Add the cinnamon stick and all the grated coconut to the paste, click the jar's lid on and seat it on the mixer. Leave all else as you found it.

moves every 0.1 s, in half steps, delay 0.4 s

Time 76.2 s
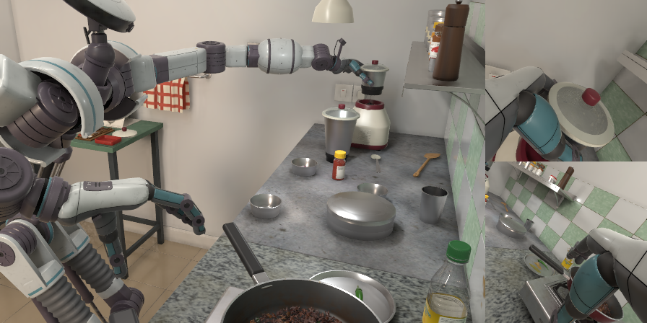C521 R467596405545588514584452526119t521486652i530630654m506630655e335492407 L637583711581550469464500407085t519499654i530394655m505394654e470559688

L498522500
L498516498
L498516500
L498510500
L498504500
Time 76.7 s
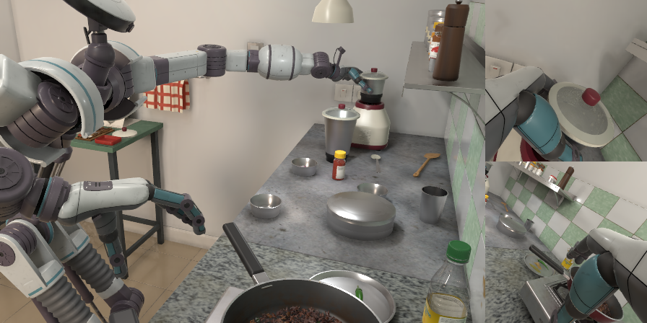C521 R467596405545588514584452526119t521486652i530630654m506630655e335492407 L638591711581550469464500407085t519499654i530394655m505394654e470563688

hold
hold
hold
hold
hold
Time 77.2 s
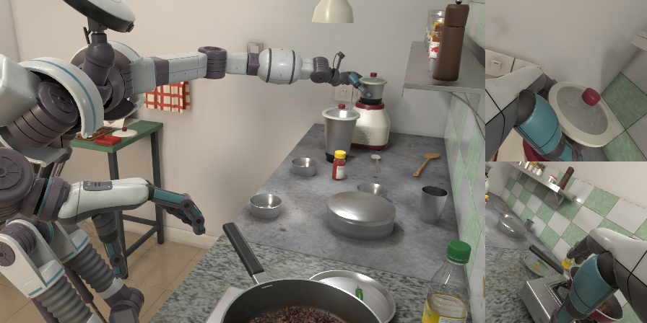C521 R467595405545588514584452526119t521486652i530630654m506630655e335492407 L638596711581550469464500407085t519499654i530394655m505394654e471565688

L498496498
hold
hold
hold
L498500500
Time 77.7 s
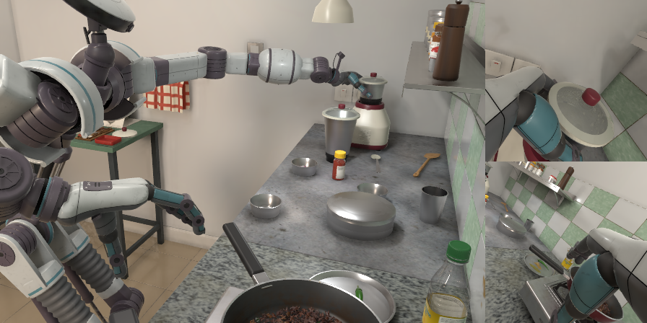C521 R467596405545588514584452526119t521486652i530630654m506630655e335492407 L637596711581550469464500407085t519499654i530394655m505394654e471565688

L498506500
L498508500
L498508498e502498502
Lt502484501i500508501m501502500e500496502
Lt501501501i500494502m500488501
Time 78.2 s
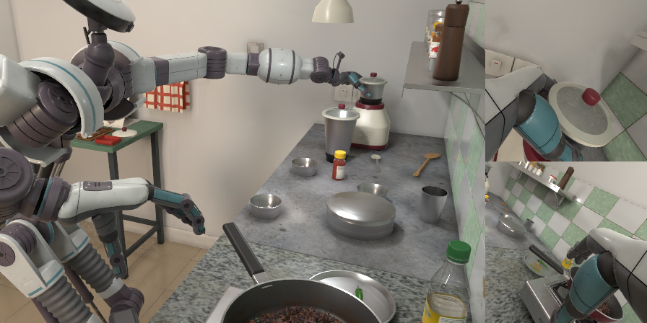C521 R467595405545588514584452526119t521486652i530630654m506630655e335492407 L637596711581550469464500407085t519499654i530394655m505394654e470565688

Lt500512499i500480500m500482500
Lt501515498i500483499m500483500
Lt501514496i500486497m500486499
Lt500506499i500491497m500493500
Lt500502500i500492497
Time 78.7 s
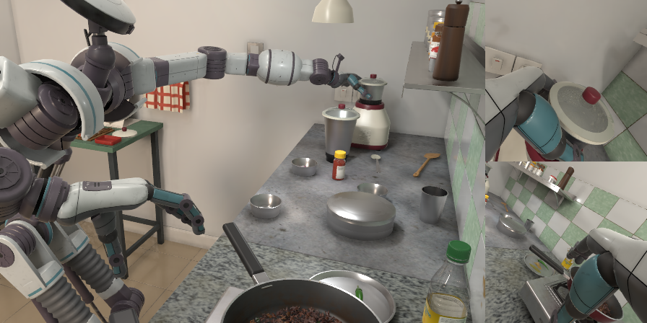C521 R467595405546588514584452526119t521486652i530630654m506630655e335492408 L637597711581550469464500407087t521498655i530391656m506391655e470565688

Li500493497
Li500501500
Li500502501
hold
hold
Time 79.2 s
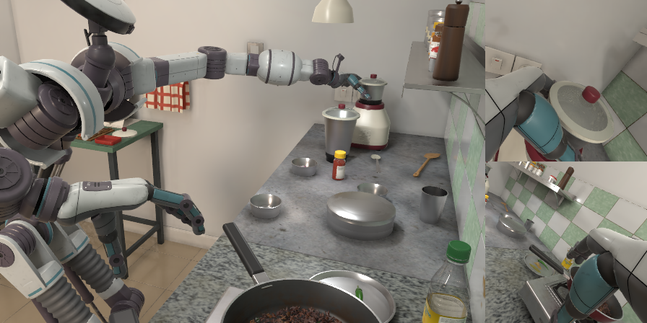C521 R467596405546588515584452526119t521486652i530630654m506630655e335492408 L637597711581550469464500407119t522514652i530369653m505371655e470565688

hold
hold
L502500502
hold
hold
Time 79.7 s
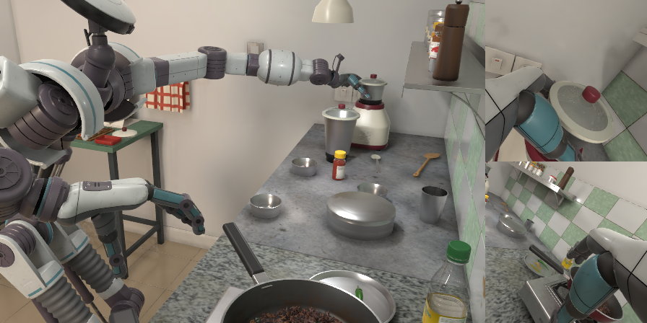C521 R467595405546588515584452526119t521486652i530630654m506630655e335492408 L637598711581550469464500407119t522513652i530372654m505371655e470565688

hold
L488496505
L472492509t500501500m500499500
L453484518
L439476525
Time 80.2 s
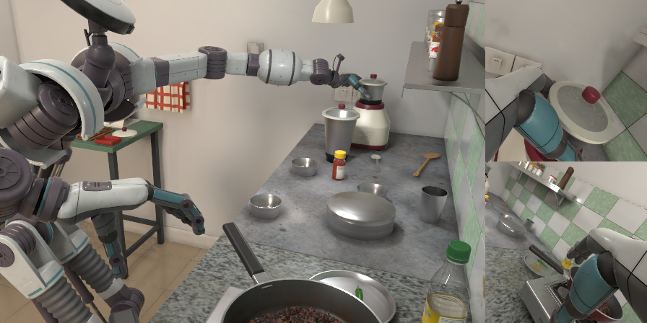C521 R467596405545588515584452526119t521486652i530630654m506630655e335492408 L637598711581550469464500407119t522513652i530372654m505371655e471565688

L427472529i500498499e430490543
L423472530e422490542
L429472527e428496535
L441474523e439496527
L457484516e455498518
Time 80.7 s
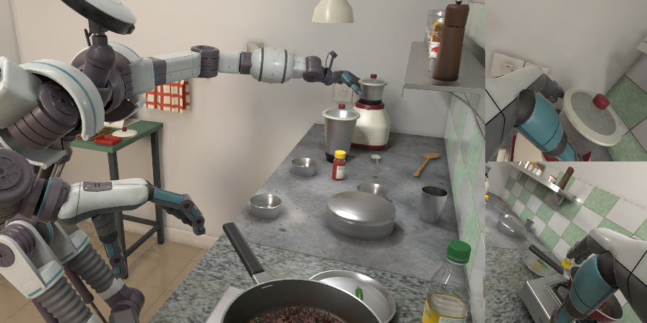C521 R467596405546588515584452526119t521486652i530630654m506630655e335492408 L628594714581550469465500407119t522514652i530372654m505370655e461564694

L472488511e470498511
L488496505
L498500502500500500500
hold
hold
